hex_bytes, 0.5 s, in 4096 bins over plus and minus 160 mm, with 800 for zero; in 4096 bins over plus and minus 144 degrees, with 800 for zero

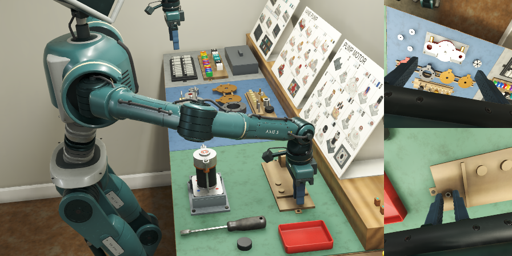R 236 816 1150, 1 100 0, -9 0 100, 19. L -109 543 1815, 0 100 0, -16 0 99, 110. Base. Camera 845, -3 45 89, 100 8 0

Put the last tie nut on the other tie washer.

7FE80A85A800800800E39800800800800800800000800800800
